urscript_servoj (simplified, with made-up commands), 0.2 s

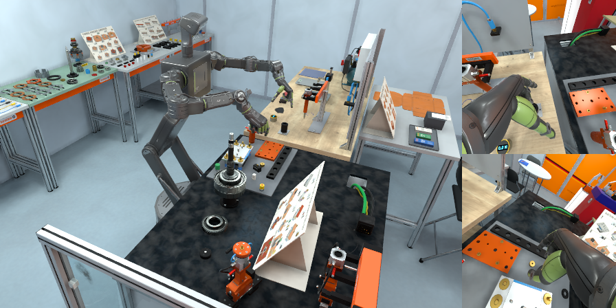R joints 93 55 -94 112 62 -61 71, 525 -184 1038, 1 20 -98, 100 -3 1, 34, tips 15 13 124, 15 81 126, 6 44 74, -10 40 66, -21 39 60. L joints 67 54 -58 103 72 -68 65, 540 187 1053, -8 -52 -85, -97 -14 17, 72, tips 15 12 123, 15 -106 124, 6 -44 74, -10 -40 66, -21 -39 60. Torso joints 467. Base. Camera 940 -1587 1834, -31 78 -54, 92 39 3
right: servoj([1.6304, 0.9651, -1.6411, 1.9557, 1.0755, -1.0684, 1.2336])
right: rq_move(165)
right: set_thumb([0.015, 0.013, 0.124])
right: set_index([0.015, 0.081, 0.126])
right: set_middle([0.006, 0.044, 0.074])
right: set_ring([-0.010, 0.040, 0.066])
right: set_little([-0.021, 0.039, 0.060])
left: servoj([1.1749, 0.9451, -1.0161, 1.7940, 1.2559, -1.1832, 1.1299])
left: rq_move(64)
left: set_thumb([0.015, 0.012, 0.123])
left: set_index([0.015, -0.106, 0.124])
left: set_middle([0.006, -0.044, 0.074])
left: set_ring([-0.010, -0.040, 0.066])
left: set_little([-0.021, -0.039, 0.060])
set_torso([0.467])
set_base([0.000, 0.000, 0.0000])

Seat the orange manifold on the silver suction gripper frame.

right: servoj([1.6307, 0.9661, -1.6408, 1.9568, 1.0763, -1.0682, 1.2335])
right: rq_move(166)
left: servoj([1.2766, 0.8170, -1.1709, 1.7805, 1.1451, -1.1769, 1.1952])
left: set_middle([0.006, -0.043, 0.075])
left: set_ring([-0.010, -0.041, 0.066])
left: set_little([-0.020, -0.038, 0.060])
set_base([0.000, 0.000, -0.0003])
